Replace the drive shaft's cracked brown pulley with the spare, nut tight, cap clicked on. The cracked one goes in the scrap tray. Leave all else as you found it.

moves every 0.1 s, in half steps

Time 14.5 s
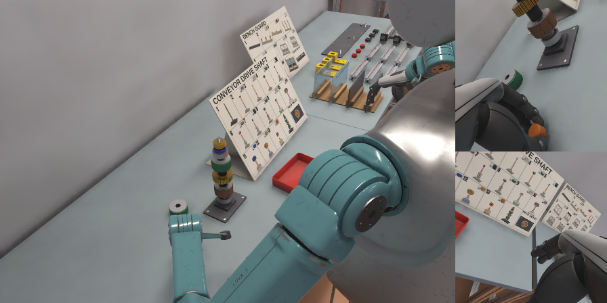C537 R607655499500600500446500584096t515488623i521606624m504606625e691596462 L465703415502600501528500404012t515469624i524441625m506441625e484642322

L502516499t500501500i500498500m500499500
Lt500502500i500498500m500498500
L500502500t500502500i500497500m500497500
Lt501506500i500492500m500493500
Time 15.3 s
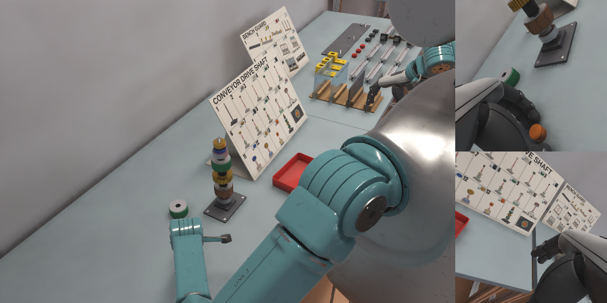C537 R607655499500600500446500584096t515488623i521606624m504606625e691596462 L465705415501600501528500404033t515478624i524429625m506431625e485643322

L500470500500502500500t500511501i500489500m501491501
L502438499500510500500t500504500i500496500m500493500
L509408499500524500500t500498500i500502500m500497500
L518392505500538500500
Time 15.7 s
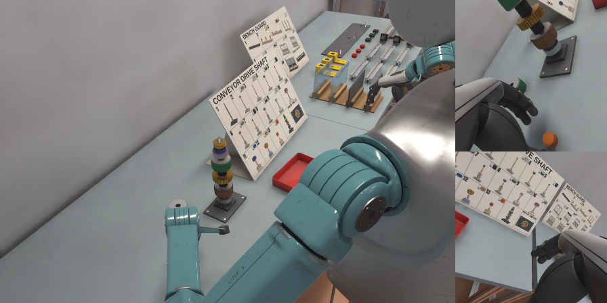C537 R607655499500600500446500584096t515488623i521606624m504606625e691596462 L466693415501600501520500402049t515486624i524421625m506423625e479637320

L523388514500552500500
L526396522499560498500
L526408529499564498500
L525418536501568497500
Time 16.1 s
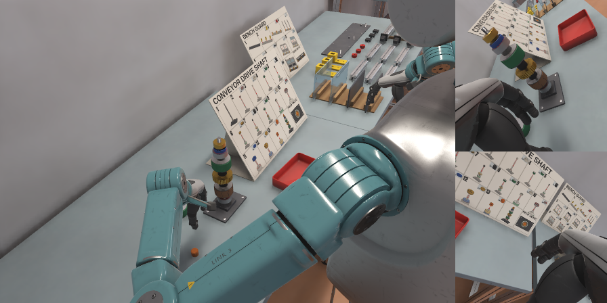C537 R607655499500600500446500584096t515488623i521606624m504606625e691596462 L471671419501600500480500402045t515483625i524423625m506424625e470626325

L523428540502568499500
L521434544500568500500
L520440546500568500500
L522440553500568500500
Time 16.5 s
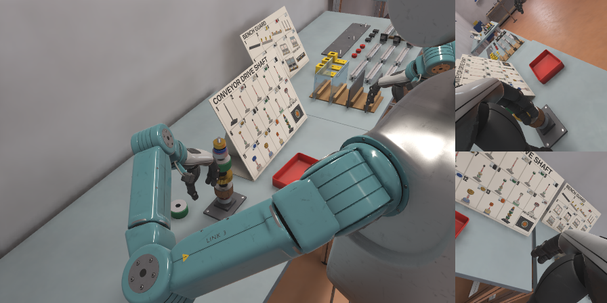C537 R607655499500600500446500584096t515488623i521606624m504606625e691596462 L475658426501600500440500420045t515483625i524423625m506424625e466626344

L523442559500566500500
L524442570500566500500
L527442583500564500500
L528450592500556500500e526438638
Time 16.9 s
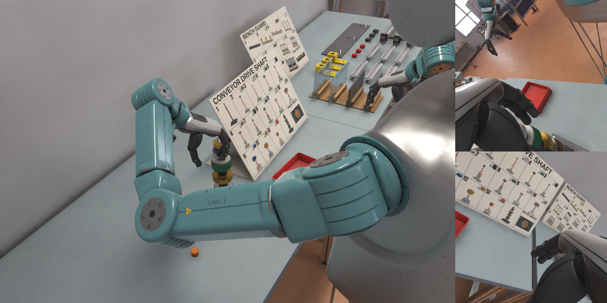C537 R607655499500600500446500584096t515488623i521606624m504606625e691596462 L481645442501600500407501463045t515483625i524423625m506424625e468621372

L527464594501544502500e536430627
L518488576501530502500
L510516546501518502500
L503534519501508502500
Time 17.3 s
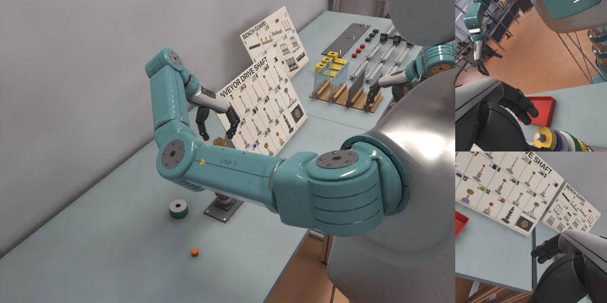C537 R607655499500600500446500584096t515488623i521606624m504606625e691595462 L485642458501600500401501488045t515483625i524423625m506424625e475610393

L500540507
L498534501t500494500i500505500m500506500
L500518500500500500500t500488500i500511500m500512500
L500506500t500488500i500511500m500511500
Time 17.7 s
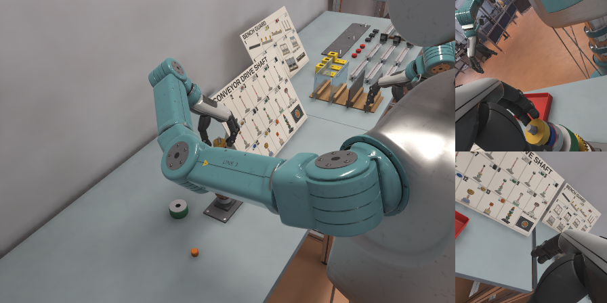C537 R607655499500600500446500584096t515488623i521606624m504606625e691595462 L485648459501600500401501489034t515478625i524428625m506430626e477612393

Lt500496500i500504500m500506500
Lt500491498i500503499m500505498
Lt503470489i498513496m499515493
Lt506453475i497523491m499524487
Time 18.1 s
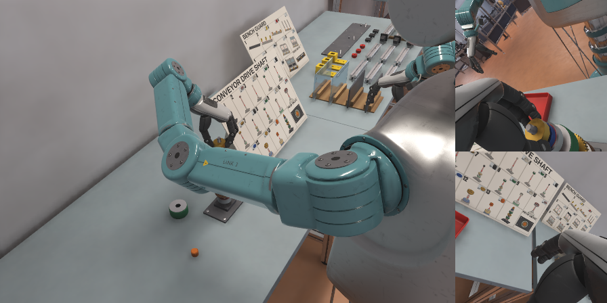C537 R607655499500600500446500584096t515488623i521606624m504606625e691595462 L485648459500600500401500489025t516473624i524433625m506433625e477612393

L500500500500498500500t507449470i496526489m499527485
L502498499500484500500t506451471
L502498499500470500500m497526486
L501498502500464500500t508453473m501525488
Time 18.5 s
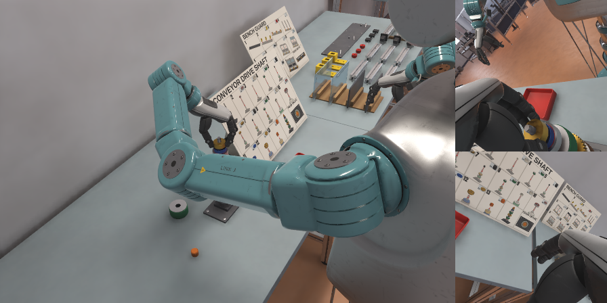C537 R607655499500600500446500584096t515488623i521606624m504606625e691595462 L485648458500600500403500475024t512472624i521433625m507433625e475614390

L502498503500462500500t509455475i499524491m500524488
L500498500500460500500t508457478i499522492m496522490
L502498499502460499500t508462483i500519494m499518492
L502498499502460499500t509466485i499517494m505511495
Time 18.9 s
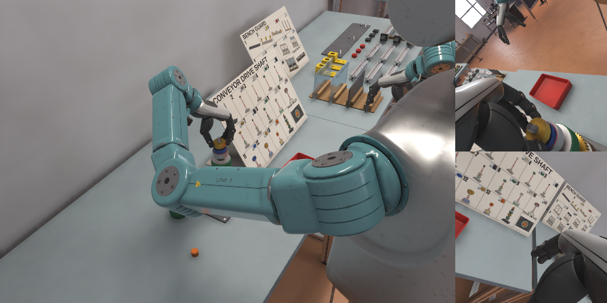C537 R607655499500600500446500584096t515488623i521606624m504606625e691595462 L485648459500600500414500449022t510472624i525433625m504437624e472619384

L503498498500456500500t510469488i498516495m502511496
L502498496500436500500t510473490i497513496m500510496
L502498496500414500500t512475491m500510496
L502498496500398500500t514477492
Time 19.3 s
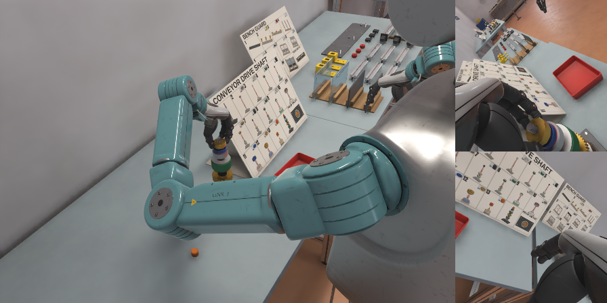C537 R607655499500600500446500584096t515488623i521606624m504606625e691595462 L485648459500600500450500414021t506470623i525433625m506436625e470623374

L503498498500388500500t517477492i496513496
L510498496500386500500t517473490i496517495m500511496
L514496496502386499500t512472489i497516495m500511495
L518494498502386499500t512476490m500507497
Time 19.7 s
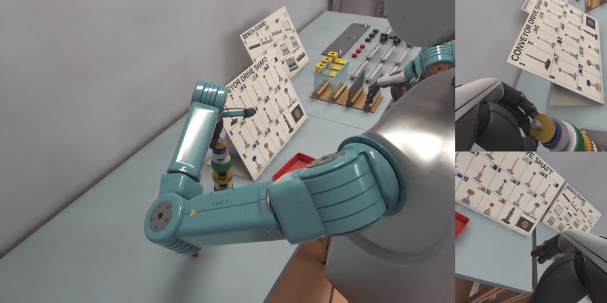C537 R607655499500600500446500584096t515488623i521606624m504606625e691595462 L483649458500600499530499404004t505459619i524434625m506446621e470627370

L520494501502386499500t512481493i498517496m500506499
L521494503500386500500t512490497i498514497m500503500
L523494507500392500500t512496500i498510498m500502501e543490586
L524494508500412500500t512500503i499507499m500502501e500430571
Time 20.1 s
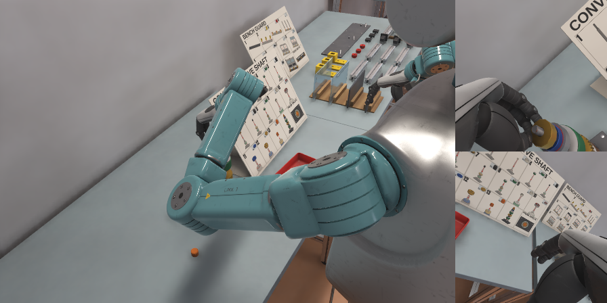C537 R607655499500600500446500584096t515488623i521606624m504606625e691595462 L483648458501600500589499455000t502451617i524439625m506443624e478629383

L523496507501432502500t512506504i499505499m500502500e473390555
L518498505500442500500t513510506i499504499m500503499e481386548
L519500507499444498500t513514506i499503499m500502499e502398551
L520500509499426498500t512514507m500503499e524396563
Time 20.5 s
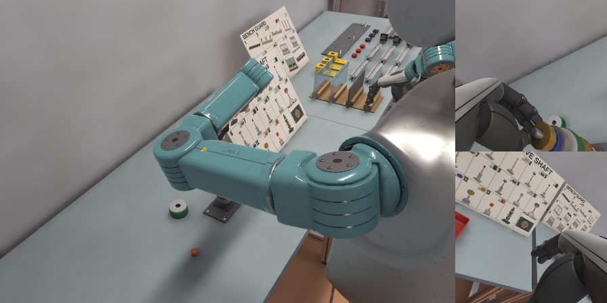C537 R607655499500600500446500584096t515488623i521606624m504606625e691595462 L483648457500600500600500499000t504447615i523440625m507441625e474607392

L518500510499404498500t512516508i500502500e546400575
L518498510500396500500m499504499e560420575
L518498513500400500500t507519509m499504499e565448565
L519496514502422499500t506523509i500497500m499501499e555466545
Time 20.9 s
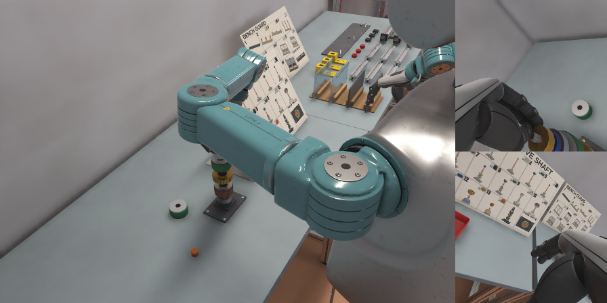C537 R607655499500600500446500584096t515488623i521606624m504606625e691596462 L483648456500600499576501565000t508443615i523442625m507438627e483591405

L518496517502446499500t505531510i501490501m500494499e543482530
L516498518502472499500t504537509i500485500m500489498e528492522
Lt504540510i500488500m500490499
Lt505548510
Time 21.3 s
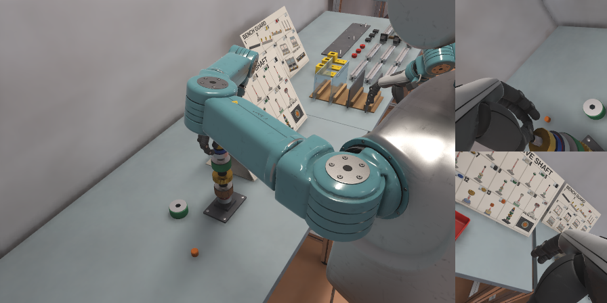C537 R607655499500600500446500584096t515488623i521606624m504606625e691596462 L483648456500600499563501578001t510444614i524428625m507428625e487589408

Lt507554509
Lt509560508
L520502528t510564506
Lt513562504
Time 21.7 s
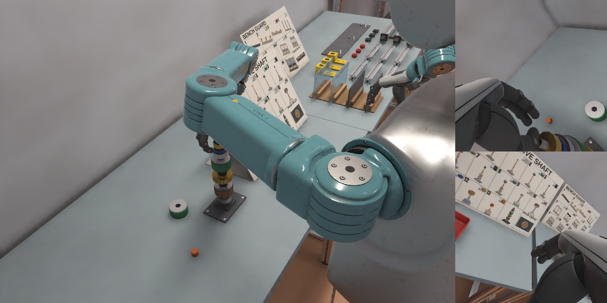C537 R607654498500600501446500584096t515488623i521606624m504606625e691596462 L483645455499600500562500578015t512456618i524426625m507426625e486587407

L499504510498500501500t513557504i500502500m500502500
Lt514557503
Lt513552500
Lt512548499
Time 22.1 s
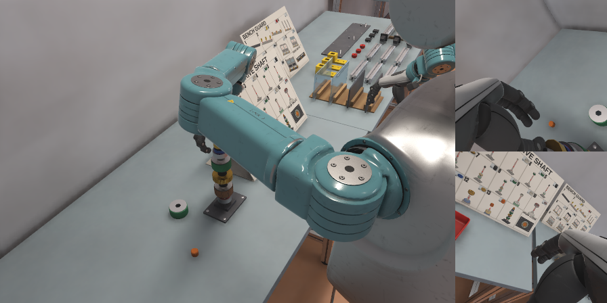C537 R607655498500600500446500584096t515488623i521606624m504606625e691596462 L481644453499600499562502578024t512467623i524428625m507428625e484586405

Lt511546499
R501504509 L511510524501502497500t510547498i500498500m500498500
L507504519501508497500t509546498
L504496514502512499500t510545498e500484500
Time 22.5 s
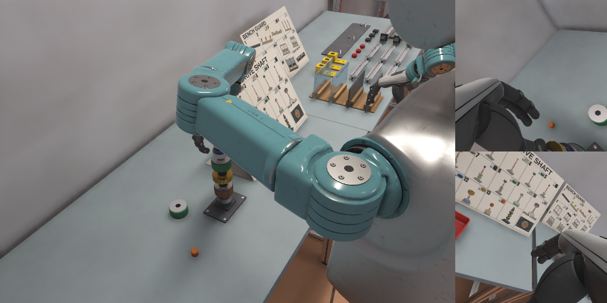C537 R607655499500600500446500584096t515488623i521606624m504606625e691596462 L480644453499600499565501576029t512470624i524426625m507426625e483586405

L506488513500516500500t509541498e502474499
L506482513500518500500t507536498e502466496
L508474516502522499500t507532498e504458495
L512470519504522500500t505529498e505460497
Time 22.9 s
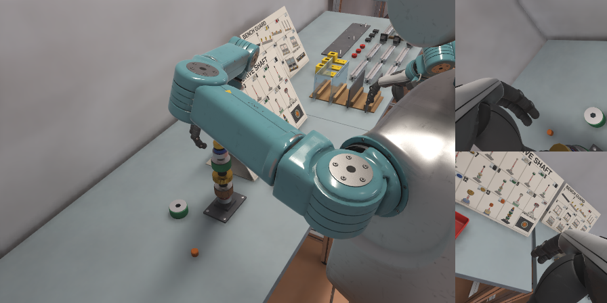C537 R607655499500600500446500584096t515488623i521606624m504606625e691595462 L481640454499600499576501566055t516495624i524426625m507426625e482579403

L510482512500520500500t505512499e505470497
L503486505499516498500t499486501e501478494
Lt499481501
Lt498485500
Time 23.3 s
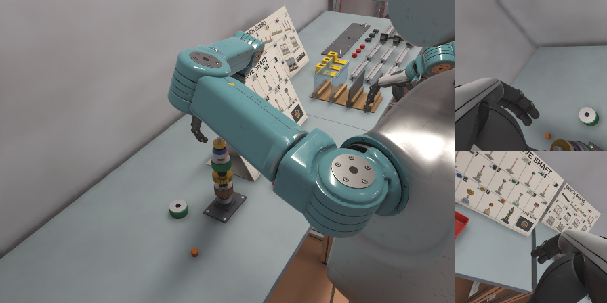C537 R607655499500600500446500584096t515488623i521606624m504606625e691595462 L482637454500600499581501559046t517486624i524426625m507426625e483575402

Lt498492500
hold
hold
hold
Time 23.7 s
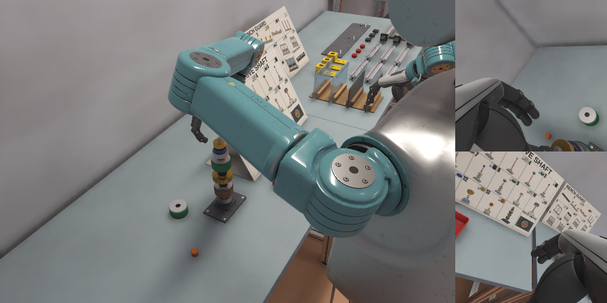C537 R607655499500600500446500584096t515488623i521606624m504606625e691595462 L482637454500600499581501559040t515481624i524426625m507426625e483575402

hold
L499500498
hold
hold
hold
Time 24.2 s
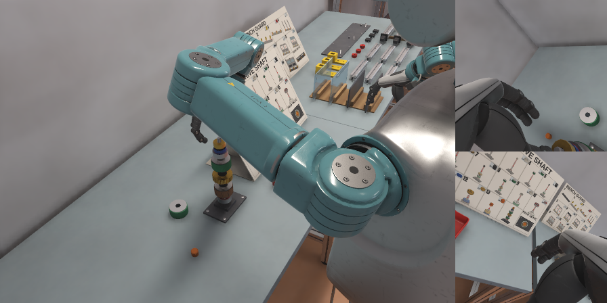C537 R607655499500600500446500584096t515488623i521606624m504606625e691595462 L481637454500600499581501559040t515481624i524426625m507426625e483575402

Re498500501 L502500503500518500500t500502500i500498500m500498500e502480496
L504502507500538500500
L509502511500564500500e487470475
L510502512500586500500e475474464
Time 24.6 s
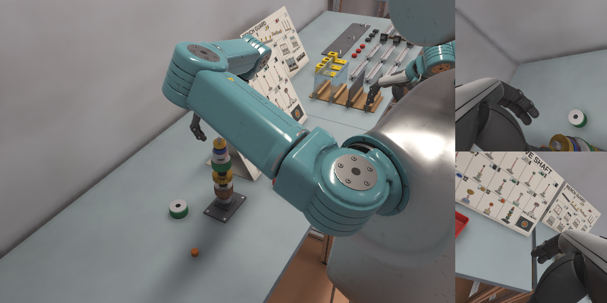C537 R607655499500600500446500584096t515488623i521606624m504606625e691595462 L483638456499600499596501528044t515483624i524424625m507424625e482570400

L513502513499604498500e462484451
L512504511499612498500
L509502511500614500500
L507504507499616498500
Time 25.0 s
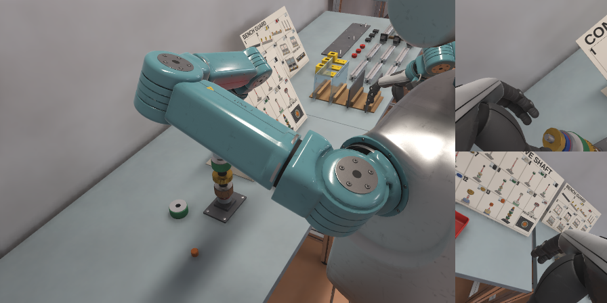C537 R607655499500600500446500584096t515488623i521606624m504606625e691595462 L485638458499600499586500449044t515483624i524424625m507424625e472568388

L505504504501616497500e449510414
L500504500501614497500
L499502498501602497500
L497504499501588497500
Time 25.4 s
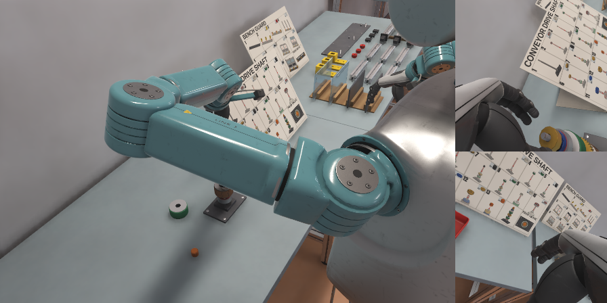C537 R607655499500600500446500584096t515488623i521606624m504606625e691595462 L486639458499600499524499403044t515483624i524424625m507424625e463571371

L497504502502582499500
L497504502500578500500
L498502501499576498500
L499504503499576498500e492566505
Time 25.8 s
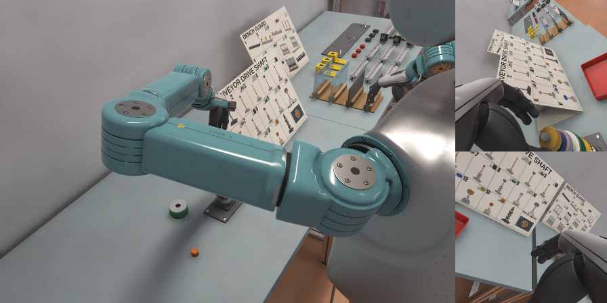C537 R607655499500600500446500584096t515488623i521606624m504606625e691595462 L485640459499600499468499405044t515483624i524424625m507424625e461577368

L498506501500584500500e496592519
L497508499500594500500e509590544
L499506498500598500500e522558564
L502506499500600500500
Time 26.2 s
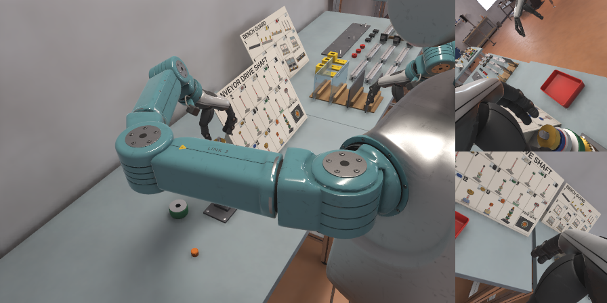C537 R607655499500600500446500584096t515488623i521606624m504606625e691595462 L485641458500600500416500446044t515483624i524424625m507424625e462593376

L503506501500584500500
L501506502498560501500
L500504500498534501500
hold
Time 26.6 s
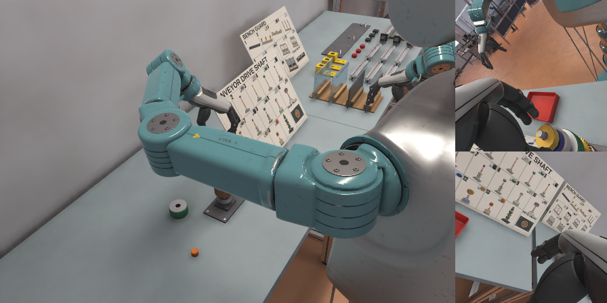C537 R607655499500600500446500584096t515488623i521606624m504606625e691595462 L485642459501600500402500481044t515483624i524424625m507424625e469595388

hold
L498500501499500503500
hold
L500504500
